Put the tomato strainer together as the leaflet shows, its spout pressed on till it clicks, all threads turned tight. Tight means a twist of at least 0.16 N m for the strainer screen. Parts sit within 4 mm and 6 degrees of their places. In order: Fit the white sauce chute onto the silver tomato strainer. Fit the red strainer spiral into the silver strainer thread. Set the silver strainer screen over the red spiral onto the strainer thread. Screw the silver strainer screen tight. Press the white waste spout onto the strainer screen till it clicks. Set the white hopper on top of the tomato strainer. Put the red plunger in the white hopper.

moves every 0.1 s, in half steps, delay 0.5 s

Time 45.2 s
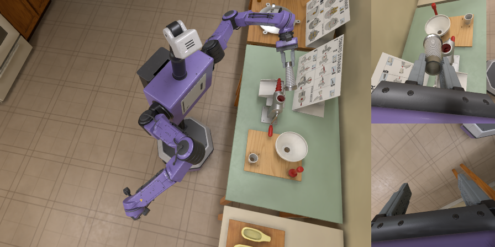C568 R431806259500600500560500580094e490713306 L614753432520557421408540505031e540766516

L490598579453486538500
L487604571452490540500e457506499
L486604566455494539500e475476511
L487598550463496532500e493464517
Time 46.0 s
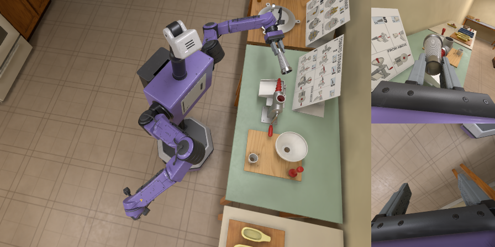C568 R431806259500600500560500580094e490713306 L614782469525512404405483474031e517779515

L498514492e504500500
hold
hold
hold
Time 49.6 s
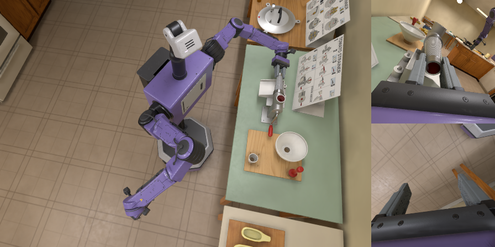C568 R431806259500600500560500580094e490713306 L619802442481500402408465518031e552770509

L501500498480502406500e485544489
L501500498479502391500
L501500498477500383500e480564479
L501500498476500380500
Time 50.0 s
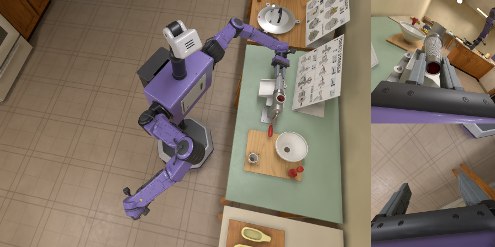C568 R431806259500600500560500580094e490713306 L619802442481500402408466518031e552771509

L501500498474502379500e489542480
L501500498474502379500e497518489
L501500498476500380500e500500500
L501500498476500380500e501496503
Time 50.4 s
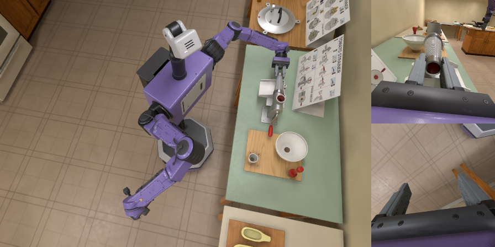C568 R431806259500600500560500580094e490713306 L619802442481500402406528518031e549780507

L501500498477500379500e499498502
L501500498477500379500e498502499
L501500498476500380500e501502498
L501500498476500380500e499504497
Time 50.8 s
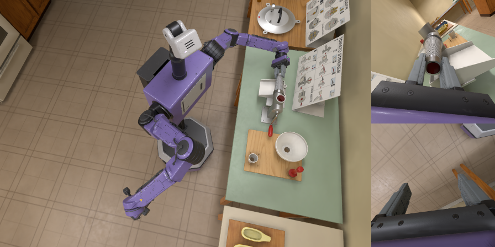C568 R431806259500600500560500580094e490713306 L619802442481500402454588509031e548785504

L501500498476500380500e499504497
L501500498476500380500e499504497
L501500498476500380500e501502498
L501500498476500380500e502498501
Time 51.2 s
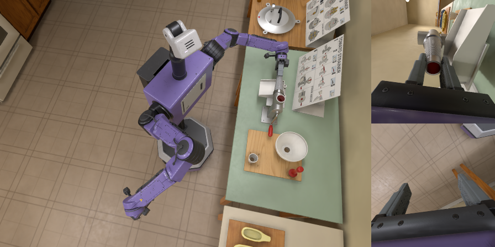C568 R431806259500600500560500580094e490713306 L619802442481500402531595494031e547785505

L501500498476500380500e502498501
L501500498476500380500e503500499
L501500498476500380500e501504498
L501500498476500380500e501504498
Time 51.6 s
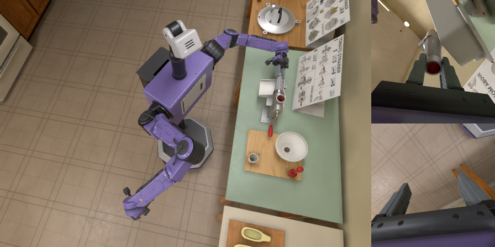C568 R431806259500600500560500580094e490713306 L619802442481500402588544483031e547786504

L501500498476500380500e502504497
L501500498476500380500e502502497
L501500498479500391500
L501500498482500409500
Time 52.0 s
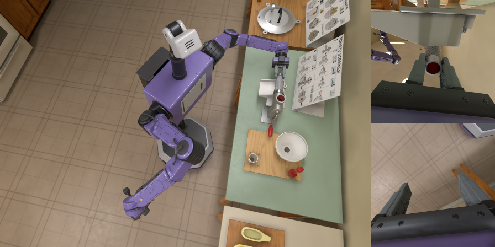C568 R431806259500600500560500580094e490713306 L619802442481500402592466483031e547786504

L501500498488500445500
hold
L501500498498500495500
hold
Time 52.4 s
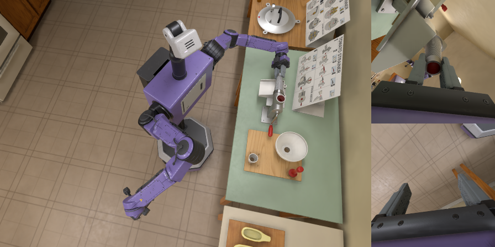C568 R431806259500600500560500580094e490713306 L619802442481500402540409493031e547787503

hold
L501500498500500500510
L502500497501500507508
L502500497506500533500
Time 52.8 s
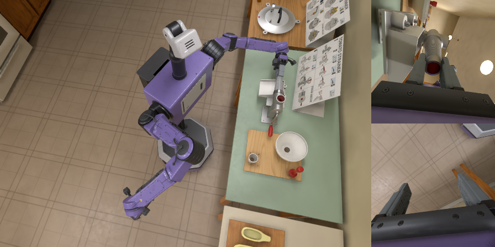C568 R431806259500600500560500580094e490713306 L619802442481500402508400499031e546790501

L501500498514500565500
L499500502519500596500
L499500502523500614500
L499500502525500622500
L500500500526500625500e521440519
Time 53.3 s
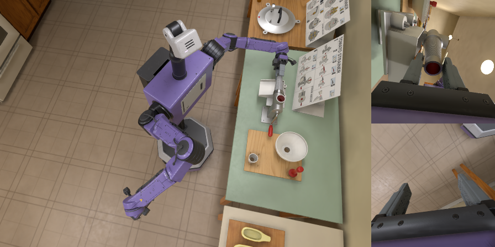C568 R431806259500600500560500580094e490713306 L619802441481499402511401499039e547789502

L500500500525500627500
L500500500525500627500
L500500500526500625500
L498500499526500625500
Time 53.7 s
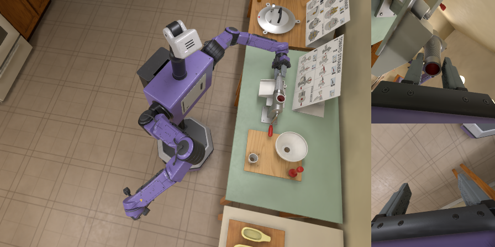C568 R431806259500600500560500580094e490713306 L619802441481500402568428487039e550778507

L498500499526500625500
L498500499525500627500
L500498500525500627500
L500498500525500627500
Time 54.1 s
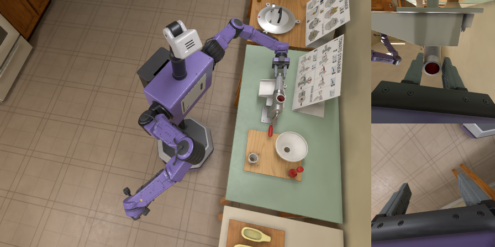C568 R431806259500600500560500580094e490713306 L619802442481500402598504482039e554767509

L500498500524500624500
L499500502524500624500
L499500502525500627500
L500500500525500622500
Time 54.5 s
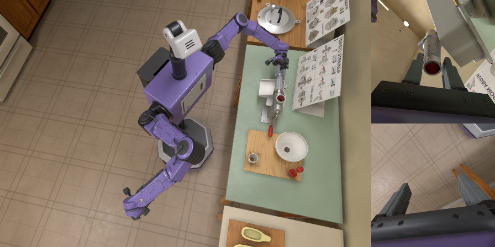C568 R431806259500600500560500580094e490713306 L619802441481501402562577489039e558760509

L498498499520500599500
L498498499513500570500
L500500500506500538500
L500500500503500515462
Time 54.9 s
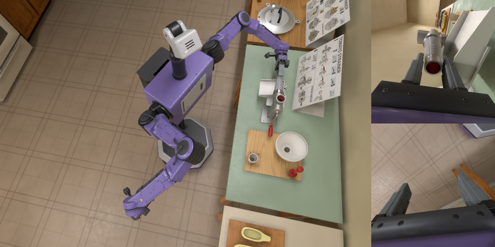C568 R431806259500600500560500580094e490713306 L619802442481500402485599503039e559757508

hold
hold
hold
L500498500499500493500
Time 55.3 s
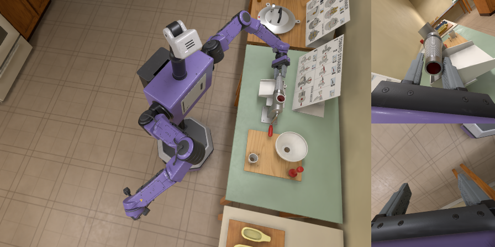C568 R431806259500600500560500580094e490713306 L619802441481500402432572514039e560756508

L500498500493500468500
L500498500487500438500
L500500500483500408500
L500500500479500391500
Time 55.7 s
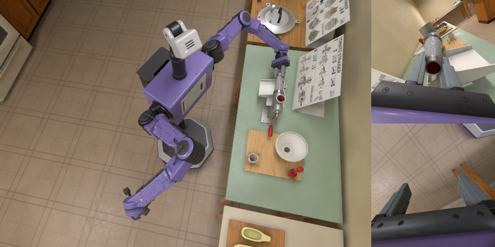C568 R431806259500600500560500580094e490713306 L619802441481500402430570514030e560756508

L500500500478500381500
L500500500477500379500
L500500500477500379500
L500500500476500380500
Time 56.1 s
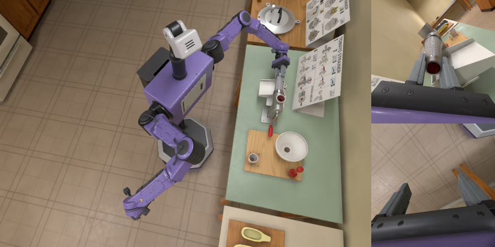C568 R431806259500600500560500580094e490713306 L619802441481500402458590508030e559757508

L500502500476500380500
L500502500477500379500e486530504
L503502499477500379500
L503502499476500380500
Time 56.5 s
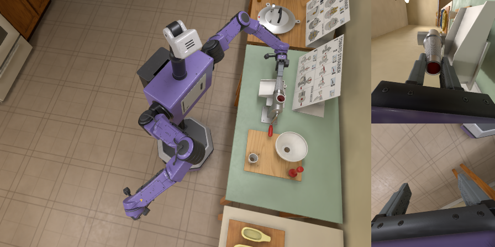C568 R431806259500600500560500580094e490713306 L619802441481500402534594494030e558759509

L503502499476500380500
L503502499476500380500e477554496
L503502499476500380500
L503502499476500380500
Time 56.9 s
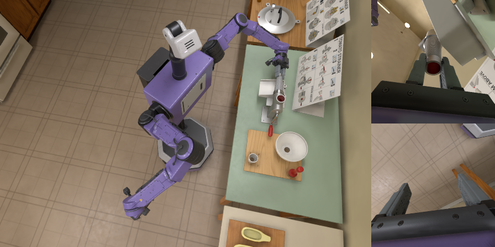C568 R431806259500600500560500580094e490713306 L619802441481500402590539483030e556764509

L503500499474500379500
L503500499474500379500
L503500499474500379500e483566470
L503500499475500382500
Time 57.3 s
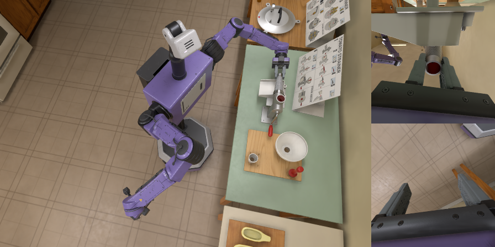C568 R431806259500600500560500580094e490713306 L619802441481500402591461483030e551773509

L503500499478500393500
L503500499481500411500
L504500498488500445500
hold
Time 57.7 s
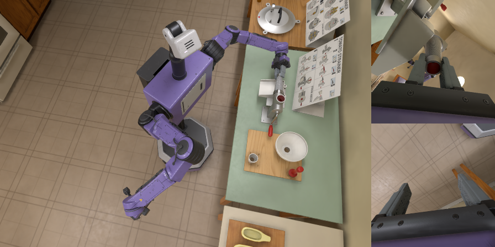C568 R431806259500600500560500580094e490713306 L619802441481500402535407493030e548784505

L503500499498500495500
hold
hold
hold
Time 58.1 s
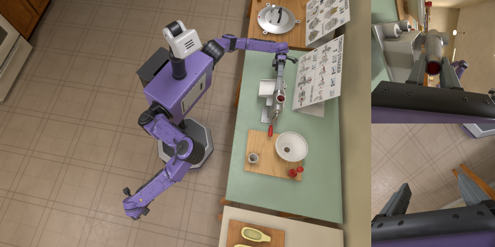C568 R431806259500600500560500580094e490713306 L619802441481500402477403505030e546793500

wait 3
L503500499499500502510
L505500498501500507508
L503500499506500533500
L502498501512500564500
L499498502518500593500
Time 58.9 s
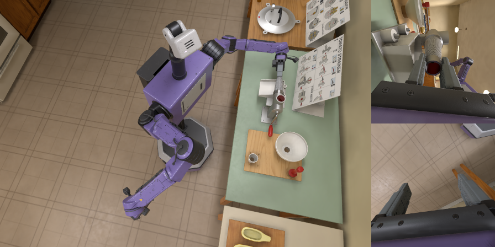C568 R431806259500600500560500580094e490713306 L619802441481500402474404505030e546793499

L499500502524500612500
L500500500525500622500e515440529
L500500500524500624500
L500500500525500622500
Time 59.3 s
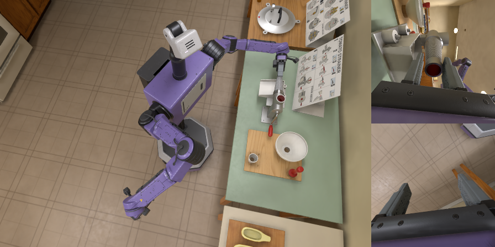C568 R432806259500600500560500580094e490713306 L619802441481499402487401503038e547790501

L500500500525500622500
L500500500525500622500
L498500499524500624500
L498500499526500625500
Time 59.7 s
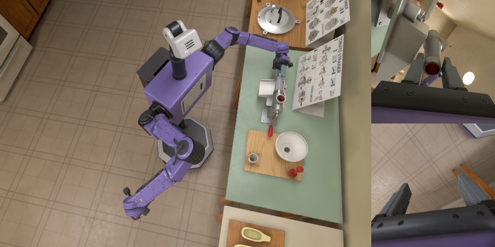C568 R431806259500600500560500580094e490713306 L619802441481500402556418490038e550779507

L500500500526500625500
L500500500524500624500
L500500500525500622500
L497500501525500622500
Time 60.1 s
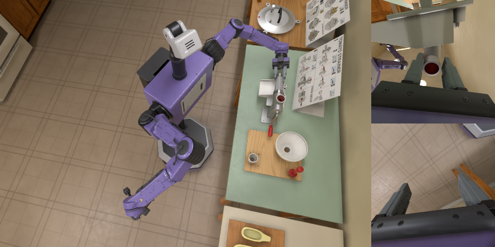C568 R431806259500600500560500580094e490713306 L619802441481500402597486482038e554767509

L497498501524500624500
L498498499524500624500
L500498500524500620500
L500500500519500596500
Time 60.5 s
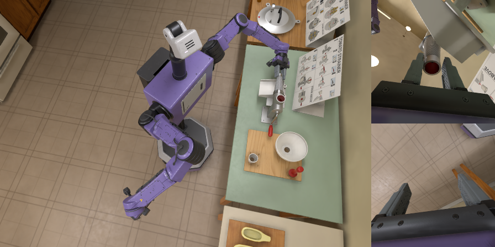C568 R431806259500600500560500580094e490713306 L619802441481500402575564486038e558760509

L500500500513500570500
L500500500506500538500
L500500500503500515462
hold
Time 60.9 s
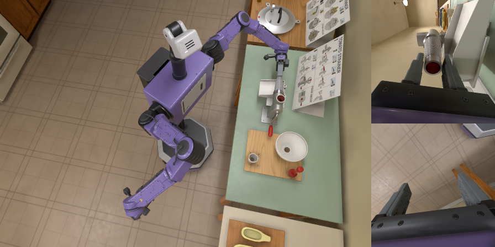C568 R431806259500600500560500580094e490713306 L619802441481501402505600500038e559757508

hold
hold
L500498500499500493500
L500498500494500469500
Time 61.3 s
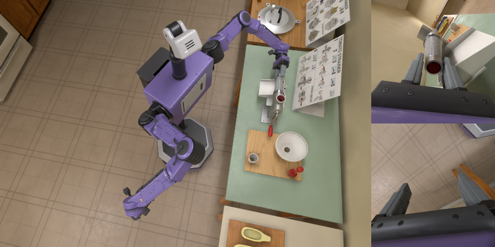C568 R431806259500600500560500580094e490713306 L619802441481500402464593507038e560757508

L500500500489500439500
L500500500482500409500
L500500500480500394500
L500500500477500386500
L500502500477500383500
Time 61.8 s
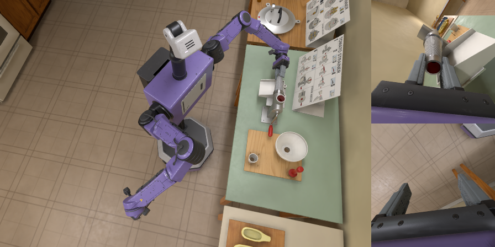C568 R432806259500600500560500580094e490713306 L619802441481500402466594507031e560757508

L500502500477500383500
L500502500477500383500e486526504
L500502500477500383500
L503504499477500383500
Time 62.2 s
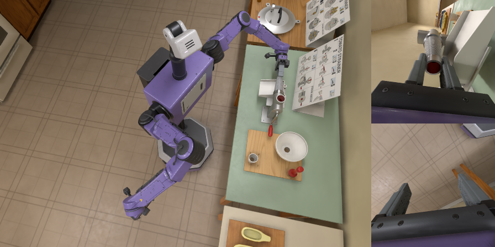C568 R431806259500600500560500580094e490713306 L619802441481500402524597496031e559758508

L503504499477500383500
L503504499477500383500
L503504499477500383500
L504504500477500383500
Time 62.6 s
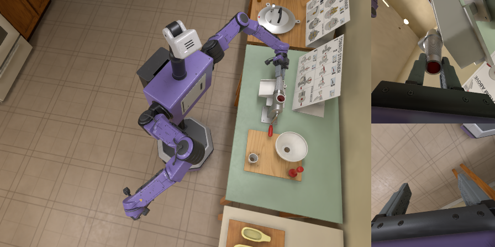C568 R431806259500600500560500580094e490713306 L619802441481500402584551484031e556763509

L505502498477500383500
L505502498477500383500
L505502498475500382500e479566476
L505502498477498386500
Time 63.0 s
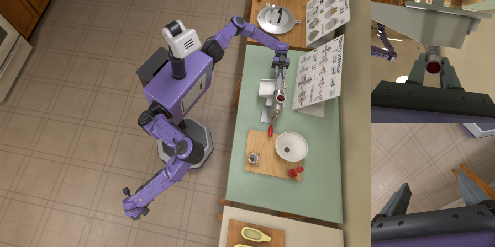C568 R431806259500600500560500580094e490713306 L619802441481500402595475482031e553770509

L505500498481498409500
L507500499485498434500
L508500498491498463500
hold
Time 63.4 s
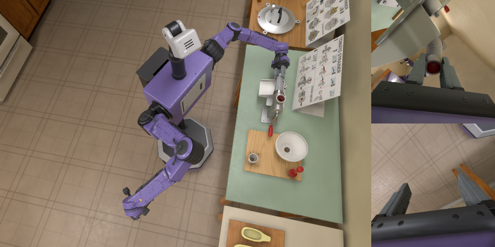C568 R431806259500600500560500580094e490713306 L618802441481500402550414490031e549781506

hold
hold
L503500499500500500500
hold
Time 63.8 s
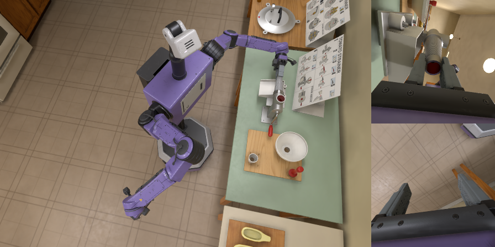C568 R431806259500600500560500580094e490713306 L619802441480500402497400501031e547788503

hold
hold
L503502499500500500512
hold
hold
L500498500
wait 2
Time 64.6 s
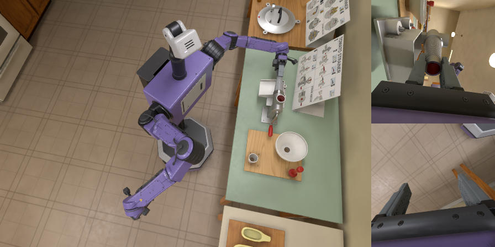C568 R431806259500600500560500580094e490713306 L619802441481500402495400501030e547788503

hold
hold
L507498529498500499500
L510488559500498500500
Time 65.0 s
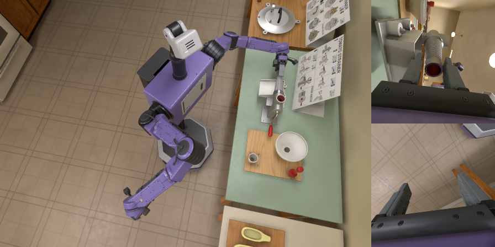C568 R432806259500600500560500580094e490713306 L619802441481500402495400501042e547788502

L513456567512498507500
L507422548525498517500
L495402497535498524500e490442538
L479404449540496527500
